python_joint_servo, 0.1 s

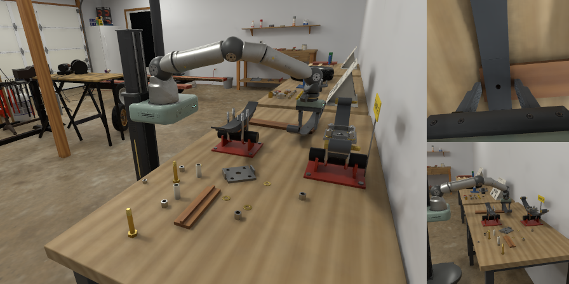R joints 5 73 40 53 -42 66 -52, 723 139 826, 1 0 -100, -99 15 -1, 59. Torso joints 534. Base. Camera 825 -1080 1216, -40 84 -37, 91 42 -3
arm.servo_j([0.079, 1.271, 0.696, 0.918, -0.738, 1.152, -0.910])
arm.gripper.move(0.059)
torso.move(0.534)
base.move(0.000, 0.000, 0.000)

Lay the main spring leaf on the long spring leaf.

arm.servo_j([0.073, 1.276, 0.694, 0.904, -0.737, 1.166, -0.914])
arm.gripper.move(0.019)
